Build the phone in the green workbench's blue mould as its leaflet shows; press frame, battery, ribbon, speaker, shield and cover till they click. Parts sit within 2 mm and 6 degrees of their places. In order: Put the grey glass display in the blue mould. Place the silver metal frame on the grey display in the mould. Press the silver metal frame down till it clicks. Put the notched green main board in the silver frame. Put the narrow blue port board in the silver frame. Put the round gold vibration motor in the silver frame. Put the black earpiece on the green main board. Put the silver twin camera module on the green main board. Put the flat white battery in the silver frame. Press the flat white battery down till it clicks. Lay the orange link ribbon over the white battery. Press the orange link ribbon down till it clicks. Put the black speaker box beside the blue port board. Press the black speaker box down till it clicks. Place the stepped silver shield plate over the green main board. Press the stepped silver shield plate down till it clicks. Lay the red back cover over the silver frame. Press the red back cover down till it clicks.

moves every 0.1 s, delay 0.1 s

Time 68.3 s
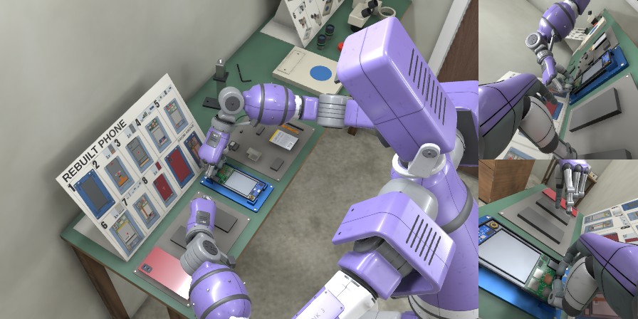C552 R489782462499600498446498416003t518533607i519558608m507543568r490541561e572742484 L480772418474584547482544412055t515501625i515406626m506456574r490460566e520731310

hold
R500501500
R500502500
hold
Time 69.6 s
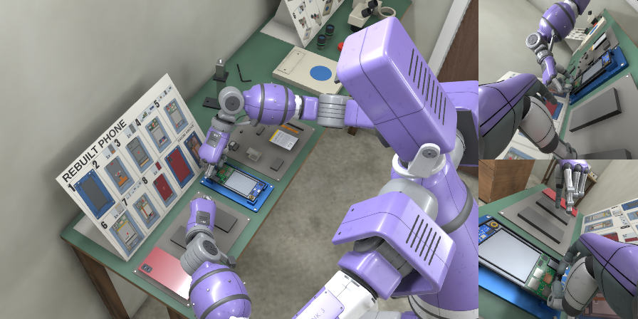C552 R489782462499600498446498416008t518530607i519562608m507543569r490541562e572742484 L480772418474584547482544412055t515501625i515406626m506456574r490460566e520731310

R500499500r500500503
R499496500
R498492501
R495492503r500500501
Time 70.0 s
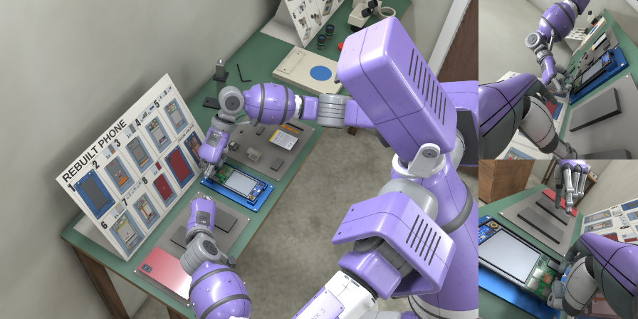C552 R489782462499600498446498416007t518531607i518562608m507543573r490540565e572741484 L480772418474584547482544412055t515501625i515406626m506456574r490460566e520731310

R492493506
R493496504m499500501
hold
R500500500
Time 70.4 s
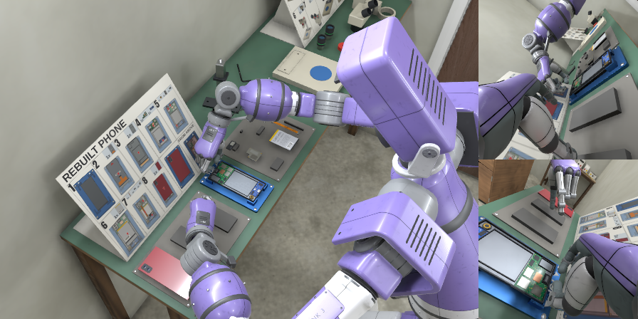C552 R486779464499600498446498416007t518531607i518562608m507543574r490540566e569738483 L480772418474584547482544412055t515501625i515406626m506456574r490460566e520731310

hold
hold
hold
R507498512t500497499i500503499
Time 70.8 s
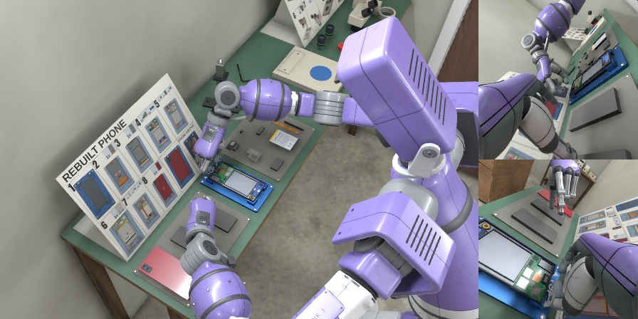C552 R486779464499600498446498416007t518531607i518562608m506543574r490540566e569738483 L480772418474584547482544412055t515501625i515406626m506456574r490460566e520731310

R515496525
R521495536t500497500
R524496541
R525498543
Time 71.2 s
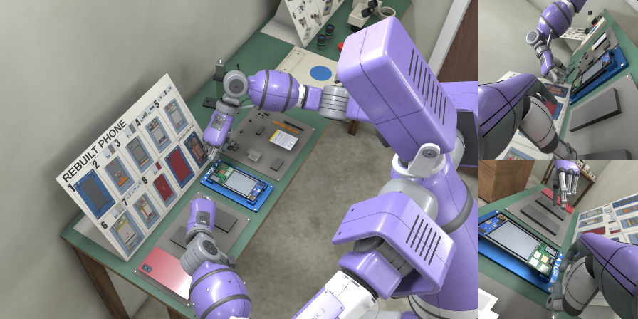C552 R493777476498600498446498416011t518529606i518565608m506543574r490540566e574739489 L480772418475584547482544412055t515501625i515406626m506456574r490460566e520731310

R526499545
R526498545
R526498545500500500500
R526499545e517491517
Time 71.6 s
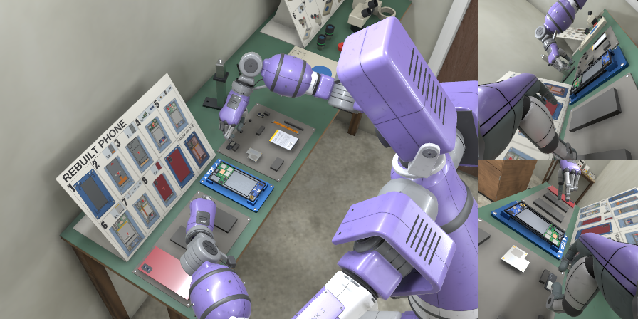C552 R504776495498600498446498416011t518528606i518565608m506543574r490540566e583738497 L480772418475584547482544412055t515501625i515406626m506456574r490460566e520731310

R525499544
R525499544
R524501541
R520503534
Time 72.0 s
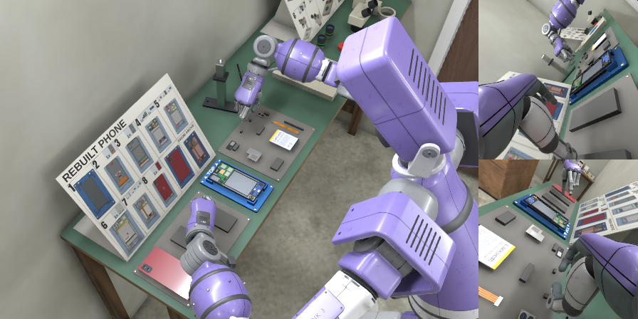C552 R515776514498600498446497416011t518528606i518565608m506543574r490540566e590735504 L480772418475584547482544412055t515501625i515406626m506456574r490460566e520731310

R515504526
R508503515
hold
hold
